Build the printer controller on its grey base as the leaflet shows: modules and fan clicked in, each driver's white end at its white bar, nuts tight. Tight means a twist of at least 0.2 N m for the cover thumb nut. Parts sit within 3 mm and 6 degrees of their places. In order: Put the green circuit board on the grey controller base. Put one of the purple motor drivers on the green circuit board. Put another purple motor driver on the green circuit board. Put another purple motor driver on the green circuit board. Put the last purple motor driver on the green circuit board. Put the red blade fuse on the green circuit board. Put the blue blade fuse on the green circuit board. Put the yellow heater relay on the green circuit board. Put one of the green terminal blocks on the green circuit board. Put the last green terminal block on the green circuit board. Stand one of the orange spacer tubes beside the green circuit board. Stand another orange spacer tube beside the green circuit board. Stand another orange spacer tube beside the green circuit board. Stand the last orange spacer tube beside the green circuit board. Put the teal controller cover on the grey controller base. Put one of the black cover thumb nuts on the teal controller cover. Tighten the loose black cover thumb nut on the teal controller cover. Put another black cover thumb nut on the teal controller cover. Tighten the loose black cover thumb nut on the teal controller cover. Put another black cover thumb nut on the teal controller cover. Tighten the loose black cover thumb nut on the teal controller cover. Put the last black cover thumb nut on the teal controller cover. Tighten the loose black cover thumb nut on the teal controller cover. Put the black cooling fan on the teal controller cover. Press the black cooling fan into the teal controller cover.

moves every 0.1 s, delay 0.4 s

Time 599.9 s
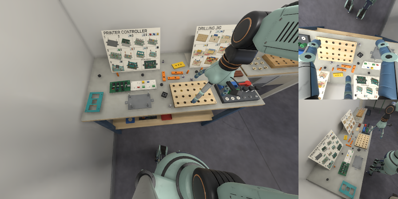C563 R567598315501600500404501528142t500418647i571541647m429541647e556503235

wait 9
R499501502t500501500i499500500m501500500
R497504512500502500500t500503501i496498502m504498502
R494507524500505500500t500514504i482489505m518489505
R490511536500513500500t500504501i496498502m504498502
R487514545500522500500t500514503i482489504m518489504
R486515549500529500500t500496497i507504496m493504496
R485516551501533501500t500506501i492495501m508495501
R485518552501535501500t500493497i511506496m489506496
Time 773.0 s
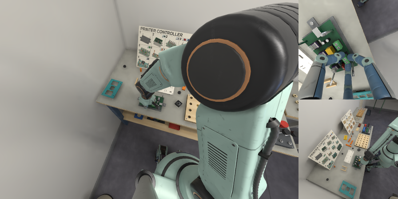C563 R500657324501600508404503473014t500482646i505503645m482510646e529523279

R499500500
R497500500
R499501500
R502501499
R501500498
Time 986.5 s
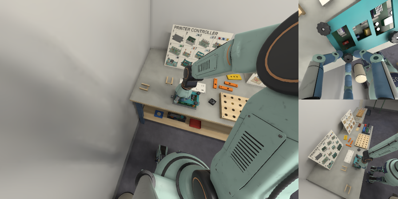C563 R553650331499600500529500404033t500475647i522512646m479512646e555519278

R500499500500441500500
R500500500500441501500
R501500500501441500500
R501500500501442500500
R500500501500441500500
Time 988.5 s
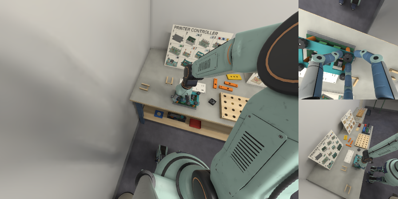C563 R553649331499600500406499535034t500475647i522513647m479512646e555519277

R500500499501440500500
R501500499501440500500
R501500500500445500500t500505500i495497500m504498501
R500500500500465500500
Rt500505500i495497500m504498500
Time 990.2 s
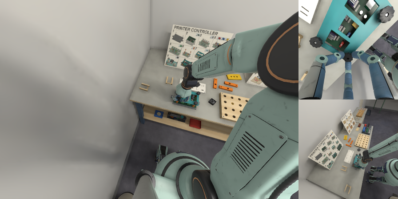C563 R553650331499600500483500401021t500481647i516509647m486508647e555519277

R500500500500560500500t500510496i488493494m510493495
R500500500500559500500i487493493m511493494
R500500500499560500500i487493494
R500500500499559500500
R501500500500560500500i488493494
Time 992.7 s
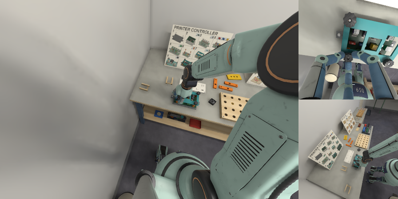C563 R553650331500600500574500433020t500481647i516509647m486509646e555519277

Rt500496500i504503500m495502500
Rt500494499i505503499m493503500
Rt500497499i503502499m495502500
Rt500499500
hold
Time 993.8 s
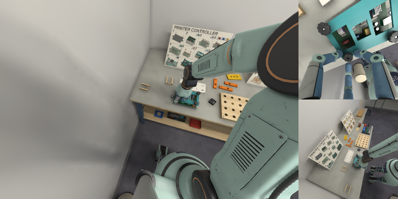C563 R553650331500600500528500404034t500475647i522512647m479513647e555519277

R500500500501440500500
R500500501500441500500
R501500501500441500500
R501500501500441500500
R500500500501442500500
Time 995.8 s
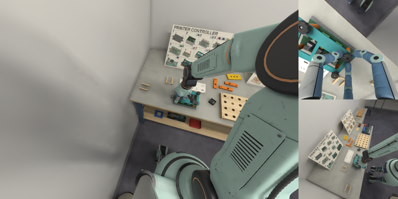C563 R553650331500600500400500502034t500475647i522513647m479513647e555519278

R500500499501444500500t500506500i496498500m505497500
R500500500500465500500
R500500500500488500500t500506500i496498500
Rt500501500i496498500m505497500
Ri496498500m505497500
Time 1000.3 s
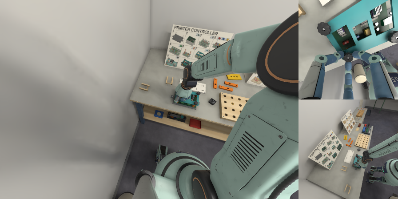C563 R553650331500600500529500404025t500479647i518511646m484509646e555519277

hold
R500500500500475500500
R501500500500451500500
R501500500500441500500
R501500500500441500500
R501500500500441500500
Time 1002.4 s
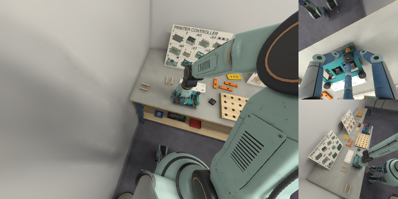C563 R553650331499600500458499591035t500475647i522513646m478513646e555519278

R500500499500441500500
R500500500500440500500
R500500500501441500500
R499500499501440500500
R500500499501441500500
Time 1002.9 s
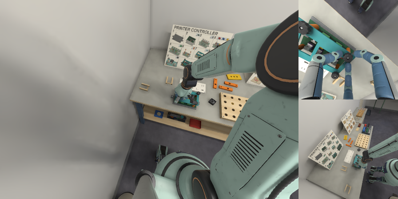C563 R553650331500600500400500502035t500475647i522513646m478513646e555519278

R500500500500446500500t500506500i496498500m504498500
R501500500500465500500
R500500500500488500500t500506500m504498500
Rt500506500i496498500m504497500
Rt500500499i496498500m504497500
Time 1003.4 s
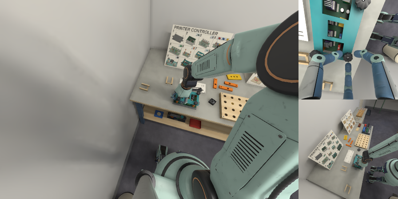C563 R553650331499600500454500411035t500475647i522513646m478513646e555519278

Rt500500499i499499500m504497500
R500500499i501500500m505498500
Rt500505499i497498499m503499499
Rt500509497i492496496m506497496
Rt500509497i491495496m507497496
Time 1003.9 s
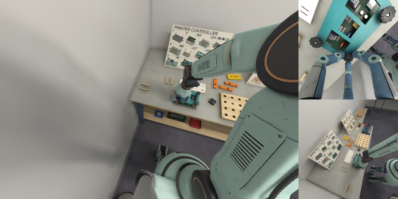C563 R553650331499600500484500401023t500481648i518510647m484509647e555519278

R500500500500504500500m507496496
R500500500500525500500i493495497
R500500500500547500500
R500500500500557500500t500508497i492496497
R500500500499560500500t500509496i491495496m508494496
R500500500499559500500t500510496i490495495m509494495
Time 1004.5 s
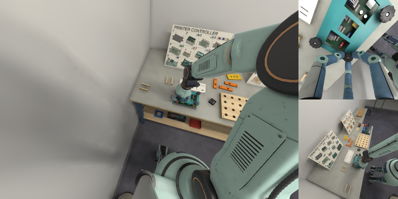C563 R553650331499600500481500402021t500481647i517510646m485508646e555519278

R500500500499559500500i489494495m510493495
R500500500500560500500
R500500500500559500500
R500500500499560500500i490494495
R500500500499560501500
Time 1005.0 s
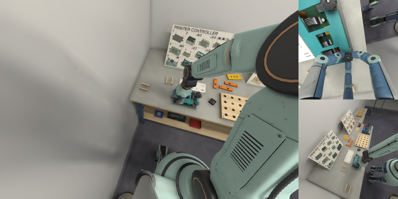C563 R553650331500600500407500463021t500481647i517509646m485508646e555519278

R500500500500560501500
R500500499500560500500
R500500499499560500500
R500500500499560500500
R500500500500561500500
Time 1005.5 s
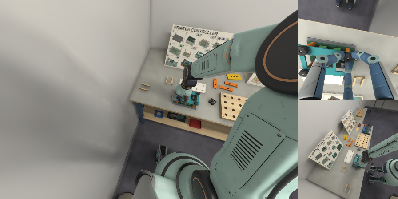C563 R553650331500600500426500568020t500481647i516509646m485508646e555519278

R500500499500559500500
R500500499500560500500
R499500500500559500500
R499500500500560500500
R500500500500560501500
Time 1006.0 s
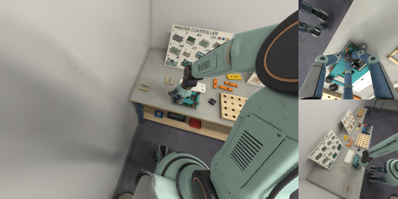C563 R553650331500600500529500596020t500481647i516509646m485508646e555519278

R499500500500560501500
R499500500500560500500
R499500500499560500500m509492494
R499500500499560500500
R500500500500560500500
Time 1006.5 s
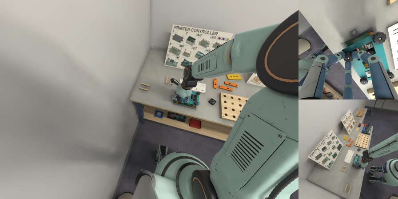C563 R553650331500600500599500515020t500482647i517509646m486508646e555519278

R500500500500555500500t500507497i492495497m507494496
R500500500500535500500t500503499i497498499m502498499
R500499500t500499500i501501500m499501500
Rt500497500i503502500m497502500
R500500500499500500500t500495500i504503500m496502500
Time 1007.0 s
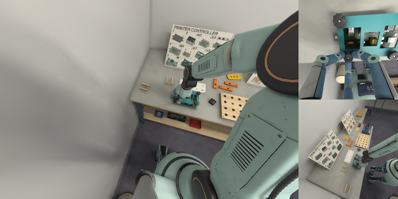C563 R553650331499600500557500418020t500482647i517509646m486508646e555519277

Rt500494499i505503500m494503500
R500500500500500500500t500496499i502502500
Rt500499499m497502500
hold
Rt500501500
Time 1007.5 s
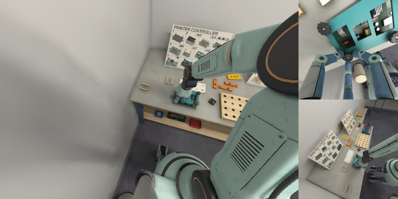C563 R553650331500600500529500404027t500478647i520511647m483510646e555519278

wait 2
R500500500500475500500
R501501500500450500500
R501501500501441500500
R501500500501441500500
R500500500501441500500
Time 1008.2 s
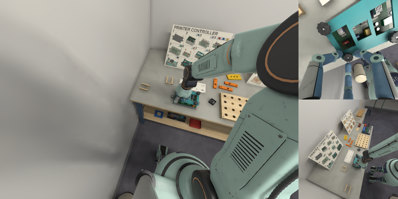C563 R553650331500600500529500404034t500475646i522513647m478512646e555519278

R500500500500441500500
R501500501500440500500
R501500501501440500500
R500500500501441500500
R500500500500441500500
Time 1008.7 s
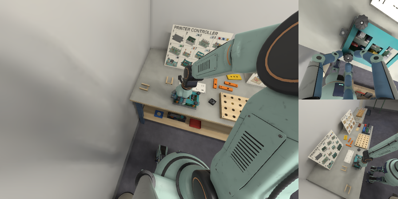C563 R553650331500600500597500475034t500475646i522513647m478512646e555519278

R500500501500440500500
R500500501500440500500
R499500501501440500500
R499500501501441500500
R499500500500441500500
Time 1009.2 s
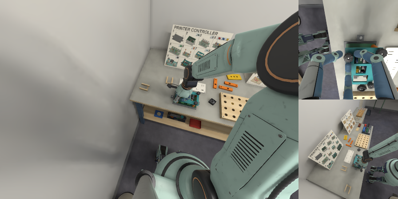C563 R553650331500600500564500576034t500475646i522513647m478512646e555519278

R500500500500441499500
R500500500501440499500
R499500500501441500500
R499500500500440500500
R500500500500441500500
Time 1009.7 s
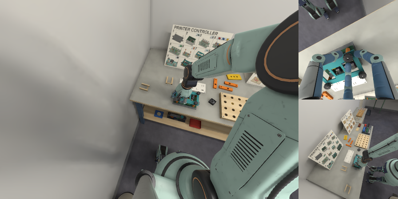C563 R553650331499600500459500591034t500475646i522513647m478512646e555519278

R500500499500441500500
R500500499501441500500
R499500499501440500500
R500500499501440499500
R500500500500441499500
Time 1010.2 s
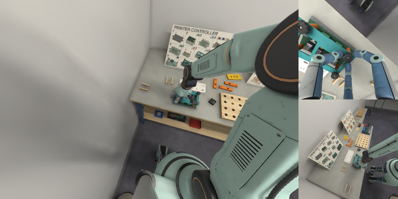C563 R553650331499600500400499502034t500475646i522513647m478512646e555519278

R500500500500444500500t500504500i496497500m504498500
R500500500500465500500
Rt500504500i496497500m504498500
Rt500504500i495498500m504498500
Rt500504500i495498500m504498500
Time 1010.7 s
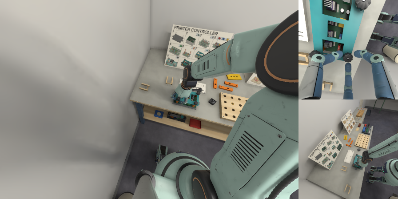C563 R553650331500600500455500411034t500475646i522513647m478512646e555519278

Rt500499500i499500500m504498500
Ri500500499m504497500
Rt500506498i491495496m506496497
Rt500517493i479488488m518489489
Rt500522489i473485483m523487483
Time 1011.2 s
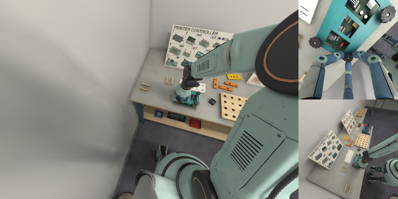C563 R553650331500600500484500401023t500480647i517510647m484510647e555519278

R500500500500503500500t500520490m523487484
R500500500500523500500i475485484
R500499500500544500500
R500499500500554501500t500520489i473485482m523486483
R500500500500556501500t500523487i471484479m526485480
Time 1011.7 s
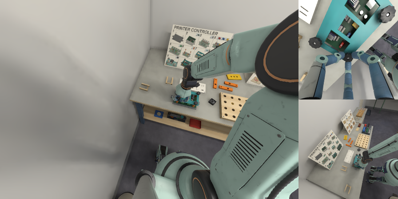C563 R553650331500600500483500401019t500482646i516509646m486508646e555519278

R500499500499555500500t500526485i468482476m529483477
R500499500499555500500i467482475m530482476
R500499500500556500500
R500499500500555500500t500526484
R500499500499555500500
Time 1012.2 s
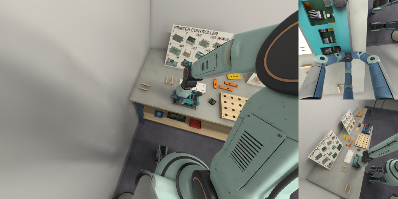C563 R553650331499600500415500448019t500482646i515509646m486508646e555519278

R500499500499556500500
R500499500500555500500
R500499500500554501500
R500499500500556501500
R500499499500556500500t500524486m529485478
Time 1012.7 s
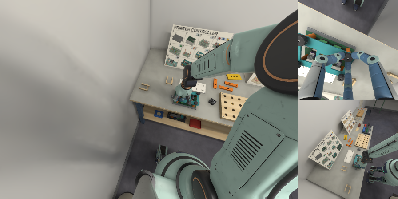C563 R553650331500600500412500548019t500482646i515509646m486508646e555519278

R500499499500556500500
R500499500499556500500
R500499500499556500500
R500499499500551500500t500520489i474485482m524486483
R499499500500532500500i472486481
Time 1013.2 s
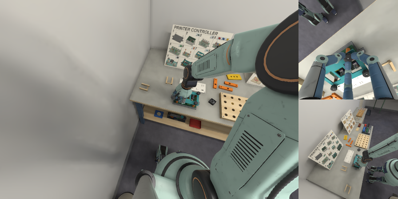C563 R553650331500600500496500600016t500483645i513509646m487507645e555519278

R499500501500512500500t500523487i467486477m525481480
R499500501t500525485i463485473m526478477
Ri463486473
Rt500519490i471487482m521484484
R499499501500499500500t500507497i489496496m508493496
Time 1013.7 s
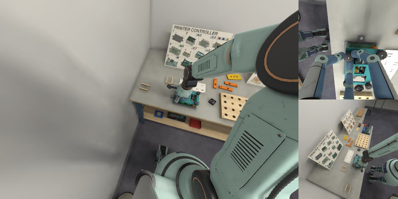C563 R553650331500600500569500572019t500483646i518506647m489511645e555519278

R499499501500497500500t500499500i501500500m499501500
Rt500497500i503501500m498502500
Rt500495500i504502500m496502500
Rt500494500i504504500m493502500
Ri502504500m491500500
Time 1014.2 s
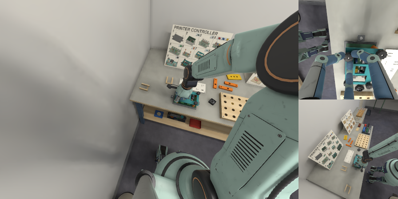C563 R553650331500600500569500573020t500482646i518507647m488512646e555519278

Rt500498500m494499500
hold
hold
hold
Ri499501500
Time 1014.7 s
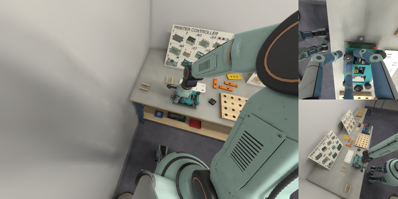C563 R553650331500600500568500574034t500475646i522511647m480514646e555519278

R501499500t500495501i504504500m495502501
R503488500500501500500t500489501i509506500m491505501
R508476500500504500500t500490500m491505500
R526478500500512500500
R546487501500520500500
R559495501500527500500
R564498501500532500500
R564500501500535500500
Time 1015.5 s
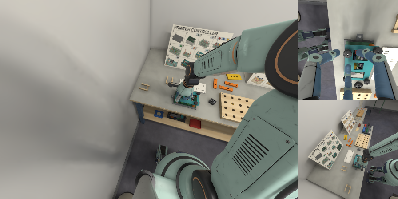C563 R555645331500600500569500572051t500466647i529517647m471516647e556517274

R564501501499536499500
R564502501499535499500
R562504501500532499500
R556513501500526499500
R545523501500518499500
